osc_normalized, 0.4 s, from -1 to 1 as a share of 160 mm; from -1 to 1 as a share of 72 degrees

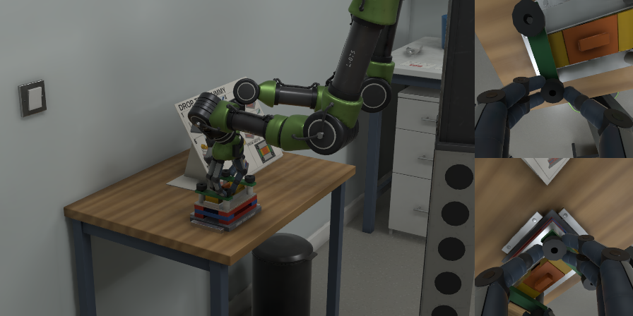R 506 -94 112, -4 -2 -100, -83 -55 4, 20, tips 0 -20 145, 12 18 147, -12 16 146. L 464 42 113, 3 2 -100, -62 -78 -4, 21, tips 0 19 145, 12 -19 146, -12 -18 146. Base. Camera -44 1783 848, 25 -91 -34, -96 -26 0

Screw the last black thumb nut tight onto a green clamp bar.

[-0.006, 0.002, -0.006, -0.001, 0.002, 0.551, 0.55, 0.000, -0.056, 0.005, 0.000, 0.056, 0.004, 0.000, 0.053, 0.002, 0.007, 0.002, 0.000, 0.001, 0.001, 0.550, 0.54, 0.000, 0.048, 0.009, 0.000, -0.051, 0.008, 0.000, -0.047, 0.008, 0.000, 0.000, 0.000]
